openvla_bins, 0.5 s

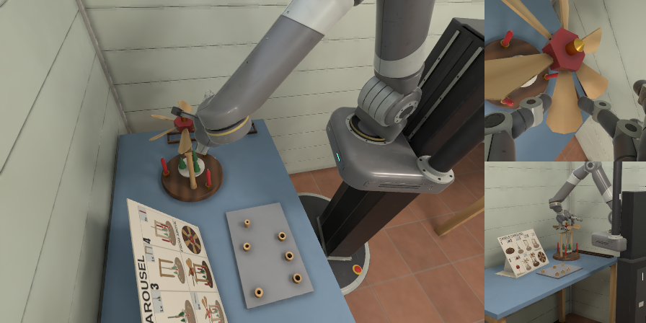R -102 -96 728, -25 -5 97, 33 -94 4, 35, tips 0 -31 176, 30 100 173, 0 27 178, -30 106 172. Base. Camera 774, 6 -65 -76

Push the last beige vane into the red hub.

129 128 132 132 115 129 34 128 128 128 128 128 128 128 128 128 128 128 128 128 128 128
